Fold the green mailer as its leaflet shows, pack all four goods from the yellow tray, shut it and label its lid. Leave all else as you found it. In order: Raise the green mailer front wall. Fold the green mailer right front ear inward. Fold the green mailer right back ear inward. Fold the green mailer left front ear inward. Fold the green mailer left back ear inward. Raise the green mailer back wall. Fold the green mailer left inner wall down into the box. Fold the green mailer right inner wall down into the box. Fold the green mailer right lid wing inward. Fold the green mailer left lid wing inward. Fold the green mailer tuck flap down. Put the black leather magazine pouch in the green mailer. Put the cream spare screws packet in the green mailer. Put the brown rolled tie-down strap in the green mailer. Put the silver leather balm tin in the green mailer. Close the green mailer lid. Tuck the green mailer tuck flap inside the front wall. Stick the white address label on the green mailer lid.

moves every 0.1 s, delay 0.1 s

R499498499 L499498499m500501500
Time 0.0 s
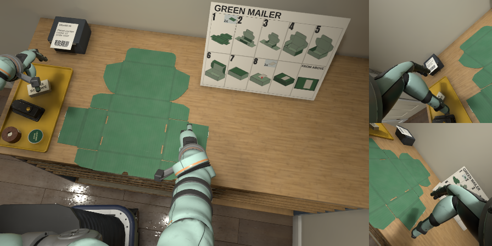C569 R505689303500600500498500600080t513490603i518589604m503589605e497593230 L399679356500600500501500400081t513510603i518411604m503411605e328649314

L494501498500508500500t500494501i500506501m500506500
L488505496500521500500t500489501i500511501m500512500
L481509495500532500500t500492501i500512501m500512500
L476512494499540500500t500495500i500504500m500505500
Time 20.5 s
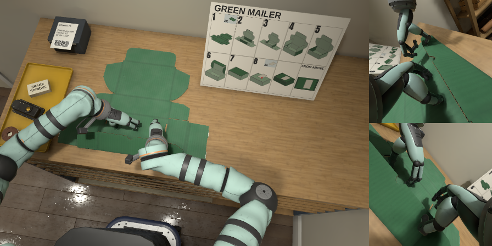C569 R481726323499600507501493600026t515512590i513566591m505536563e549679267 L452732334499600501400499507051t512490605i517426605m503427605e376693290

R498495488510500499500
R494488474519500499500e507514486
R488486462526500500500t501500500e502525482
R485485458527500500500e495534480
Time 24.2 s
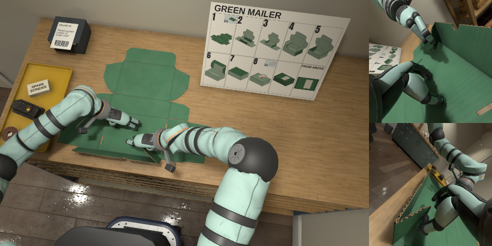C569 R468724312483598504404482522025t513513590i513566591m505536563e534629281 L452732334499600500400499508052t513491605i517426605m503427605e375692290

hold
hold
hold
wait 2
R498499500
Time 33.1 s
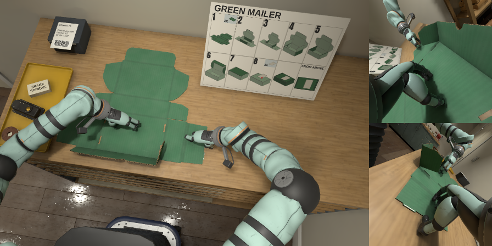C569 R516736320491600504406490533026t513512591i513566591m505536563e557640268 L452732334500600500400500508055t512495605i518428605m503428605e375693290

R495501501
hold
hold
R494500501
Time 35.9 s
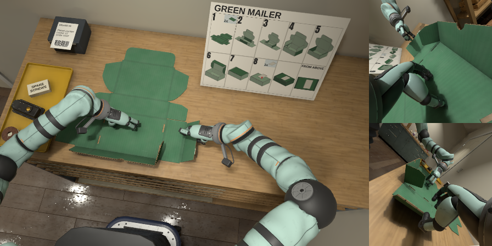C569 R509720321473596511410471532021t515517588i513566591m505536563e563637262 L451732334500600500400500508055t512497605i518430605m503429604e375693290

R485494501500500502500t503497501
R487495501t502497501
R489495502t498497501
Rt497498501
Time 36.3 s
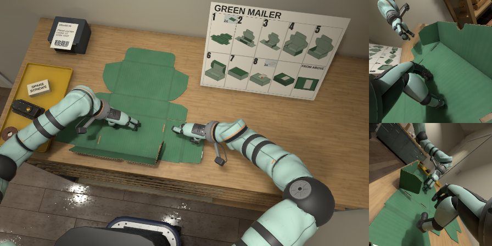C569 R503718321471595511410469532025t517514590i513566591m505536563e561636263 L451732334500600500400500508055t512497605i518429605m503428604e375693290

Rt497499501
hold
Rt498500500
hold
Rt499500500
hold
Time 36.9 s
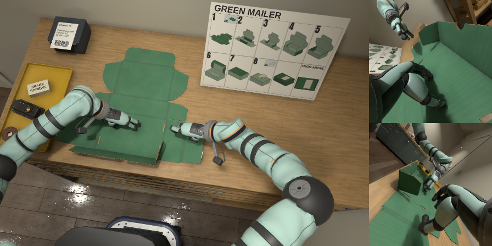C569 R503718322471595511410469532025t513513590i513566591m505536563e561636263 L451732334500600500400500508055t512497605i518429605m503428604e375693290

R500500501
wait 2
R499502515499501497500
R499504529497501494500
R498506539497501493500
R497508544497502492500
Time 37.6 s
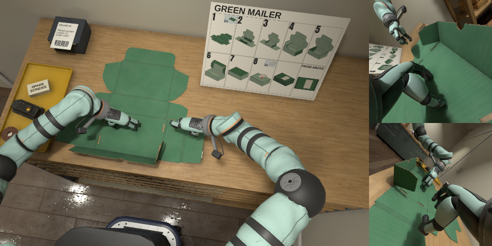C569 R503720332478597508409476534025t513513590i513566591m505536563e553637271 L451732334500600500400500508055t512497605i518429605m503428604e375693290

R497514542497502492500
R498521536498502493500
R499526522
R500529508500501498500
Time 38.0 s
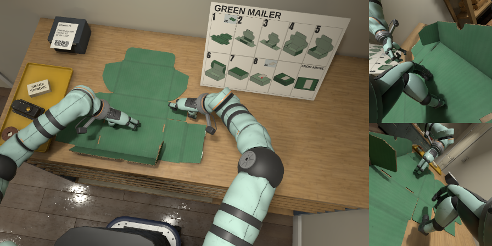C569 R502729347486599504408486536025t513513590i513566591m505536563e539647281 L451732334500600500400500508056t512497605i518429605m503428604e375693290

R500521501
R500511500
R499505501
R497503501
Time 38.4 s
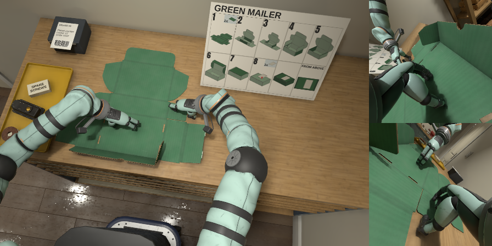C569 R502735347487599504408487537025t513513590i513566591m505536563e537652282 L451732334500600500400500508056t512497605i518429605m503428604e375693290

R496501501
R497500501
R496500501
R495500501
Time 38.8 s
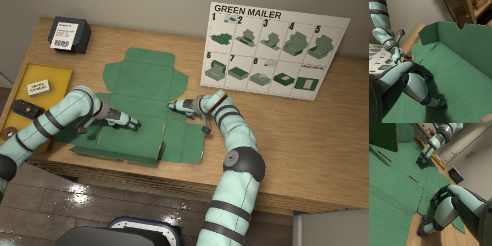C569 R501735348488599504408487537026t513512591i513566591m505536563e536652282 L451732334500600500400500508056t512497605i518429605m503428604e375693290

hold
hold
R497500500501500501500t501503499
R497499500
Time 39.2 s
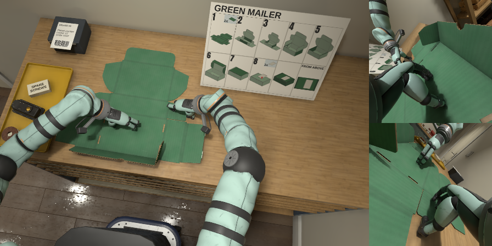C569 R501735348487599505408486537027t512511591i513566591m505536563e536652282 L451732334500600500400500508055t512497605i518430605m503429605e375693290

R497497501500500502500
R496495501501500503500t501503499
R496493501501500504500t502504499
R496491500501500505500t502504498
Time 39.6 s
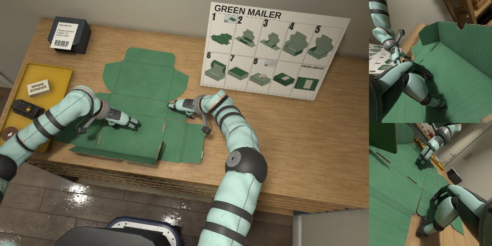C569 R501734348484599506408483536027t513511591i513566591m505536563e538652281 L452732334500600500400500508055t512497605i518430605m503429604e375693290

R495489501502500506500t502505498
R494488501502500507500
R492486501503500508500
R490486501503500509500t502506497
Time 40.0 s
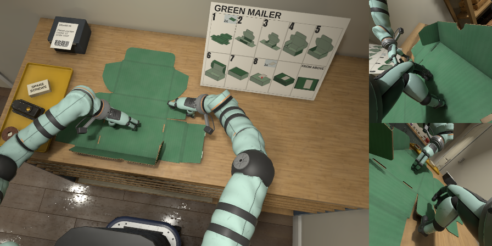C569 R500728348474596510411472535027t514512591i513566591m505536563e542651279 L452732334500600500400500508055t512498605i518430605m503429605e375693290

R488486501503500510500
R486488502504500511500
R483490502503500509500
R482493502502500505500t501500500e497501502
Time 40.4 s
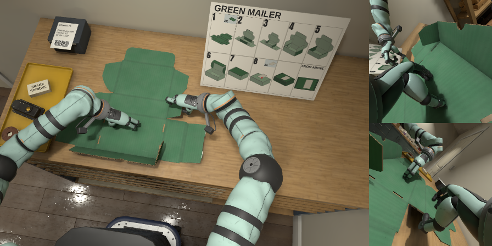C569 R496722348463592515415460534022t514517588i513566591m505536563e545652278 L452732334500600500400500508055t512498605i517430605m503429605e375693290

R481495503501500503500t501498501
R481497503499501501500t501497502
R481502505496504494500t501496502
R480507507494506488500t501495502
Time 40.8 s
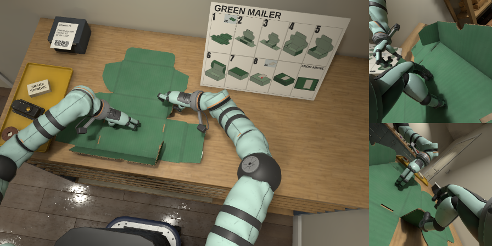C569 R488718350464592515415461537019t515519588i513566591m505536563e541648280 L451732334500600500400500508056t512497605i517429605m503428604e375693290

R479512506494505487500t500492502
R478511506495502488500t500493502
R479509504495500487500
R480510503494500487500t501498501
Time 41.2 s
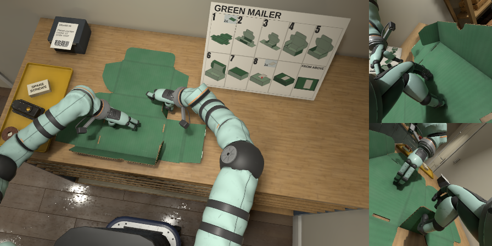C569 R480723352481598508412479542027t515511591i513566591m505536563e527643285 L451732334500600500400500508056t512497605i518429605m503428604e375693290

R481511503495500489500t500499500
R483512503496500491500t500501500
R487512503498500494500e481512503
R490510502t501502499e493515502
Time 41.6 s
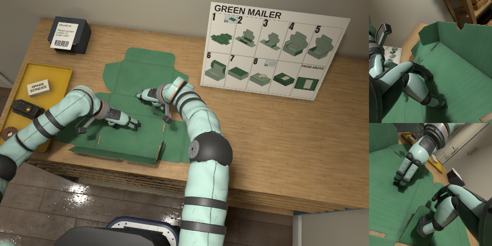C569 R472729353497600501410497543028t515511591i513566591m505536563e514646288 L451732334500600500400500508056t512497605i518429605m503428604e375693290

R495507501
Rt500502499
hold
Rt500501500
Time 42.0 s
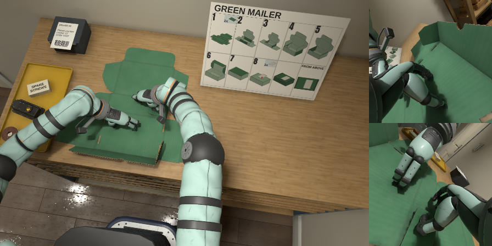C569 R471731353497600501410497543026t515513590i513566591m505536563e514648288 L451732334500600500400500508056t512497605i518429605m503428604e375693290

hold
hold
R510493499501500504500
R519485497503500508500t501500500
R524478496505500510500
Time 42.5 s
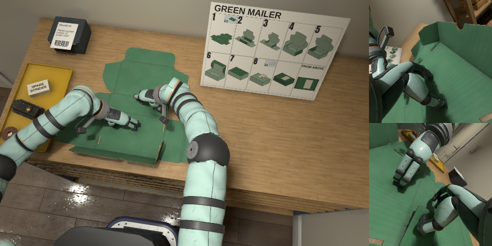C569 R475727353492600504410491543026t516513590i513566591m505536563e521646287 L451732334500600500400500508056t512496605i518429605m503428605e375693290

R526474496505500511500 L500510499
R523471496504500510500t498500500 L499496499
R518469494502499507500t497500500 L499479499
R511471484500497500500 L499458499t500501500i500498500m500498500
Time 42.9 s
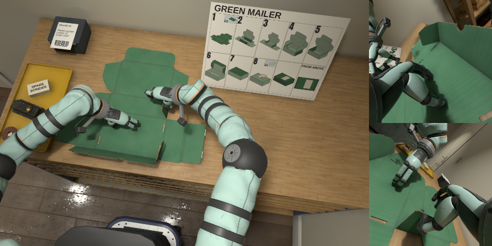C569 R485714351479597510412476541026t514513590i513566591m505536563e537639281 L451726334498600500400498508058t512496605i518426605m503425605e374691291

R505476472497495493500 L497448495500498501500
R497503503501501501500 L499511497500500500500
hold
hold
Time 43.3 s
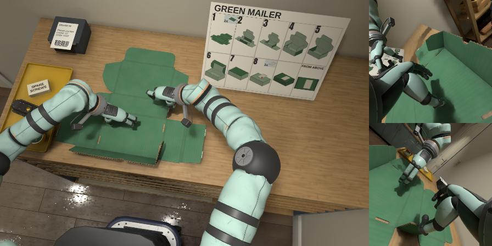C569 R484713350479597511412476541026t513513590i513566591m505536563e538638281 L451726333498600500400498508060t512497605i518425605m503424605e374689292

hold
hold
R500496493499499499500 L497484493500494501500
R500494489499499498500 L495469489499488502500
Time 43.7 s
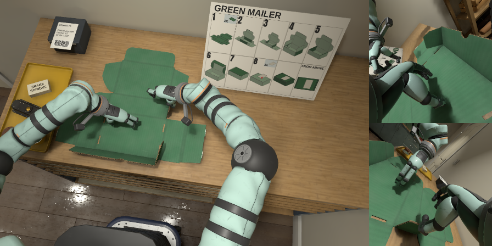C569 R485713349479597510412477541026t513513590i513566591m505536563e538637281 L450722333497600500400497501060t512497605i518425605m503424605e372688292

R500493487499498496500 L494459486498485503500
R500492486498497496500 L492458484497481504500
R501492486498497496500 L489473479495473505500
R501492486498497496500 L486491473494465506500e480488498
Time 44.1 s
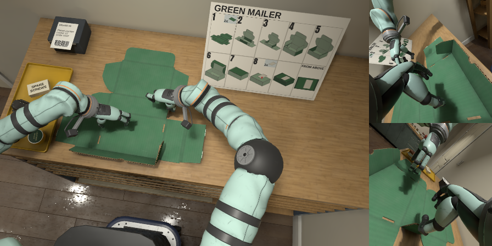C569 R485710344484598508409483538026t513513590i513566591m505536563e539630279 L447708326492599494404491473060t512497605i518425605m503424605e363679294

R501492486498498495500 L484499470493461507500e483490497
R501491485498498495500 L483501470493460507500e487486499
R500491485498497496500 L483501471493460507500e491481502
R500492486497497496500 L483504472493460508500e496481505
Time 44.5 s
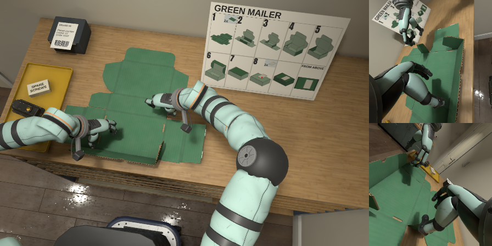C569 R485707338491599505407490535026t513513590i513566591m505536563e538623277 L439709312490597479438477425060t512497605i518425605m503424605e356672293

R501493486497497495500 L484516478493460508500
R501493486498497495500 L487528487494464507500
R500494487498497495500 L493532500496478504500
R500494489498498496500 L499530509
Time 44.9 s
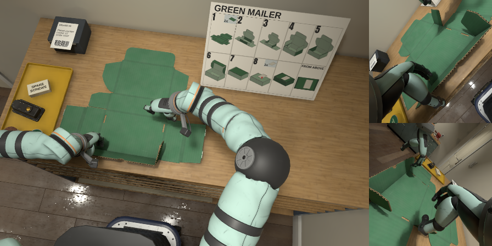C569 R486704331498600500405498531026t513513590i513566591m505536563e536616276 L434721308495594467484466407060t512497605i518425605m503424605e357671294

R499496493 L501517507
L500505501
hold
hold
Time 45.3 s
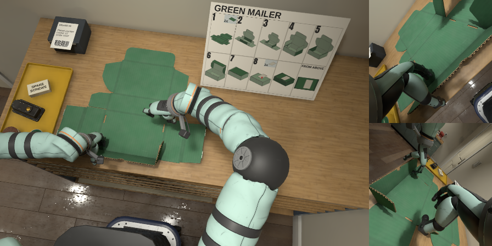C569 R486704331499600500405499531026t513513590i513566591m505536563e535615275 L434725309495594467484466407060t512497605i518425605m503424605e358674293

hold
hold
R499498498
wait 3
Rt500500501i500501502
Rt501497506i500505508m499501509
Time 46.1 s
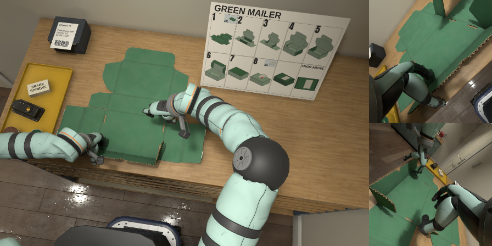C569 R486704330499600500405499531026t513513590i513566592m505536563e535615275 L434725309495594467484466407060t512497605i518425605m503424605e358674293

Rt501489512i502514513m498512529
Rt501481512i503518510m498531539
Rt499481507i504513505m499549531
Rt500488501i503506501m500537514
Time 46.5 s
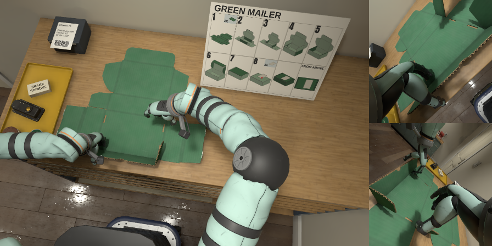C569 R486704330499600500405499531067t514495604i516585605m503564603e535615275 L434725309495594467484466407060t512497605i518425605m503424605e358674293

Rt499494500i502504500m500522502
Rm500511499
Rt499498500m500507500
Rt499499500
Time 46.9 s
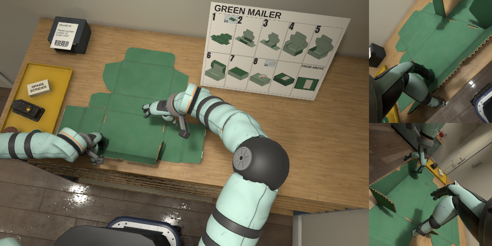C569 R486704330499600500405499531080t513489603i518588605m503589605e535615275 L434725309495594467484466407060t512497605i518425605m503424605e358674293

hold
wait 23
Lt500498500i500504500m500504500
Lt500497500i500505500m500505500
Lt500497500i500505500m500505500
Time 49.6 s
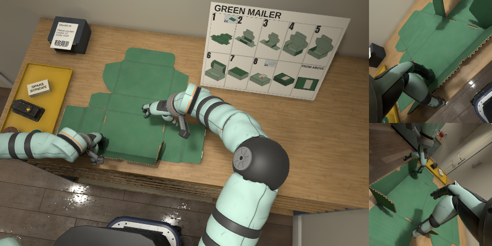C569 R486704330499600500405499531080t513489603i518588605m503590605e535615275 L434725309495594467484466407056t512496605i518428605m503427605e358674293

Lt500497500i500505500m500505500
Lt500497500i500505500m500505500
Lt500497500i500505500m500505500
Lt500496500i500505500m500505500
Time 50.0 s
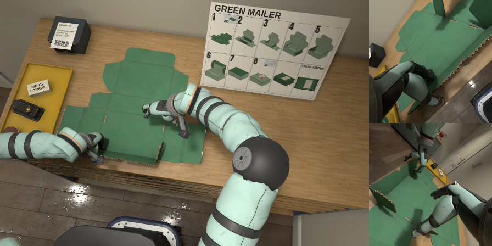C569 R486704330499600500405499531080t513489603i518588605m503590605e535615275 L434725309495594467484466407045t513492605i518434605m503434605e358674293

Li500505500m500505500
Lt500496500i500505500m500505500
Lt500496500i500505500m500505500
Lt500496500i500505500m500505500
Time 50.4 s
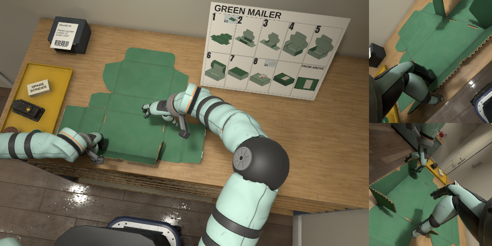C569 R486704330499600500405499531080t513489603i518588605m503590605e535615275 L434725309495594467484466407036t513488605i518440605m503439605e358674293

Lt500495500i500505500m500505500
Lt500495500i500505500m500505500
Lt500495500i500505500m500505500
Lt500494500i500505500m500505500
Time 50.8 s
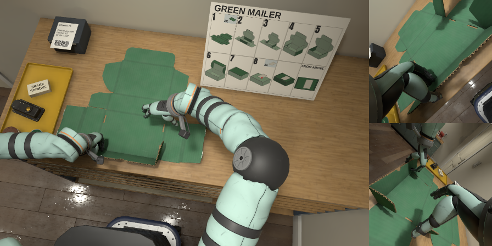C569 R486704330499600500405499531080t513489603i518588605m503590605e535615275 L434725309495594467484466407023t513482605i518447605m503446605e358674293

Lt500494500i500505500m500505500
Lt500494500i500505500m500505500
Lt500499500i500506500m500501500
Lt500495499i500502499m500502499
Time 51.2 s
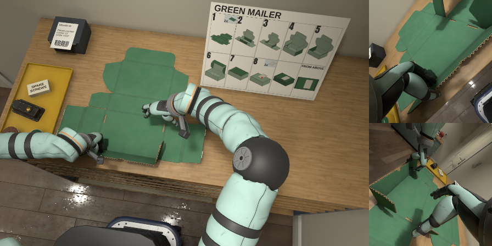C569 R486704330499600500405499531080t513489603i518588605m503590605e535615275 L434724309495594467484466407018t513480605i518451606m503449606e358674293

Lt502479493i499511495m501507496
Lt504465484i499520489m501512494
Lt505460479i498525486m501515493
Lt504468483i499525485m500514493
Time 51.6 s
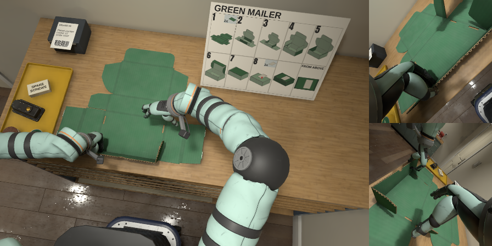C569 R486704330499600500405499531080t513489603i518588605m503590605e535615275 L434724309495594467484467407000t514467601i517455603m504454603e357674293

Lt504473486i499523487
Lt504473485m500511494
Lt504471483i498523487m502511495
L500500498
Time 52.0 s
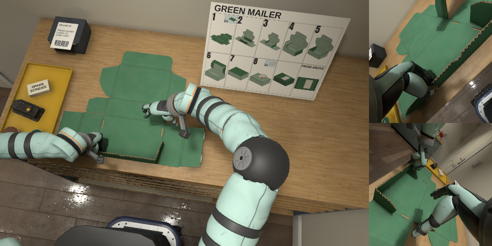C569 R486704330499600500405499531080t513489603i518588605m503590605e535615275 L434724309495594467484467407000t514468602i517457603m502456602e357674293

L501500498
L507500499
L513500500499499500500
L517500501500498501500
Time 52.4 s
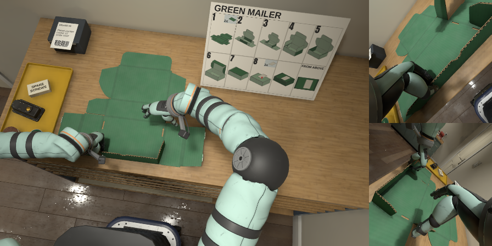C569 R486704330499600500405500531080t513489603i518588605m503590605e535615275 L437724309495594467485466407000t514468602i518458604m504457603e360674295

L519500501500498500500
L517500502
L513500501500499500500
L508500499m500507496
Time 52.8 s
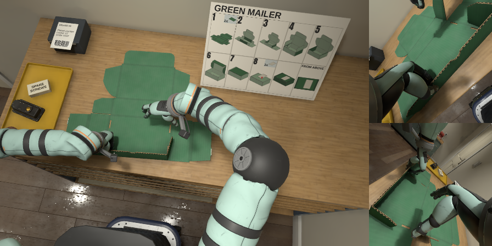C569 R486704330499600500405499531080t513489603i518588605m503590605e535615275 L444724310495594467487467407000t514468602i518458603m504457603e367674297

L504500499
hold
L501500499
hold
hold
hold
hold
Lt503469482
hold
hold
hold
hold
hold
hold
hold
hold
hold
hold
Lm500506497
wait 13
Lt502469482i498521486m500506498
R497502499500498499500t500509502i500496501m500496500
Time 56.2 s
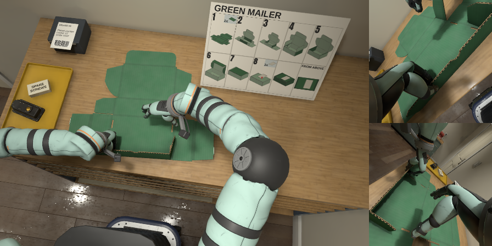C569 R486704330499600500405499531080t513489603i518588605m503590605e535615275 L445724310496594467487467406000t514468603i518458603m504457603e369674298

R487514499500494498500t500510501i500490501m500490500
R479527499500490498500i500489500m500488500
R478538499500489498500t500505500m500490500
R482543499500491499500t500504500i500499499m500495500
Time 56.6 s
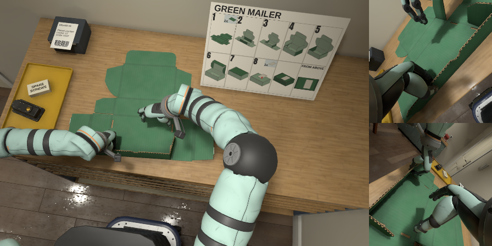C569 R479713330502600499402502520066t513499604i517576606m503579605e528623281 L445724310496594467487467406000t513468603i517458603m504458603e369674298

R490542499t500507500i500499500
R497534499501499500500t500501500i501500500
R500521499t500501500
R501511499
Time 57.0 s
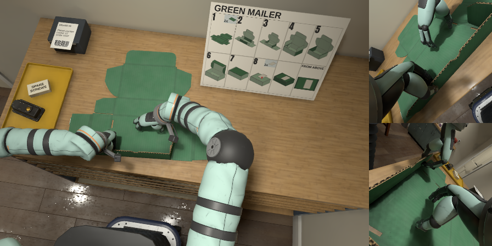C569 R476731330503600499401503514060t513503604i518576605m503576605e526636285 L445724310496594467487467406000t513468603i517458603m504458603e369674298

R500507499
R500506499i499500500
hold
R501505499
